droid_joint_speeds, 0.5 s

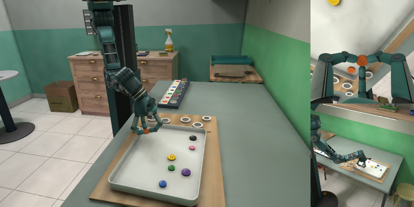R joints -32 31 83 32 -88 131, 477 313 65, 1 0 -100, -5 -100 0, 25, tips 0 -21 136, 18 10 136, -19 11 136. Torso joints 749. Base. Camera 1164 508 509, -89 -20 -41, -20 98 -4

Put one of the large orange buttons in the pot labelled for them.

[-0.38, -0.38, 0.75, -0.09, -0.22, 0.35, 0.93, 0.000, 0.003, -0.002, -0.005, -0.002, -0.002, 0.005, -0.004, -0.004, 0.000, 0.000, 0.000, 0.000]
